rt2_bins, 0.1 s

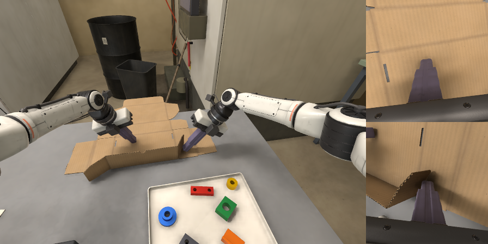R 605 -109 20, 4 58 -82, 2 -82 -58, 0. L 690 101 17, 25 -31 -92, -3 -95 31, 0. Base. Head -10 40. Camera 150 -15 536, 76 -13 -64, -17 -98 0

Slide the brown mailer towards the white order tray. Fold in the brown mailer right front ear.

0 135 137 129 126 128 128 255 128 128 128 128 128 128 255 128 128 128 128 128
